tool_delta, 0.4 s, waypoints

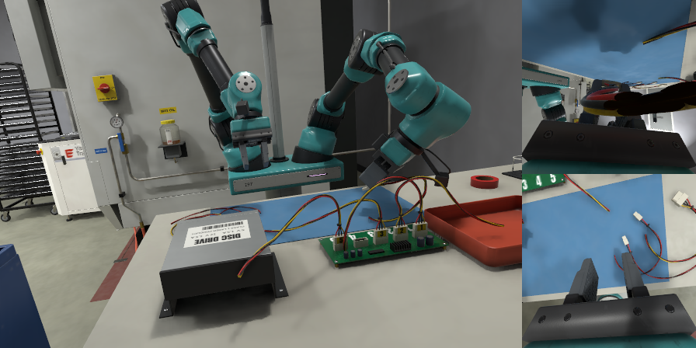R -30 160 721, 7 86 -51, -99 0 -13, 36. L 225 213 664, -60 74 30, -57 -13 -81, 22. Camera 1142, -3 26 97, 99 11 0

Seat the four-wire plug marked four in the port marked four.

R500500500500500500500 L499554502507540531478
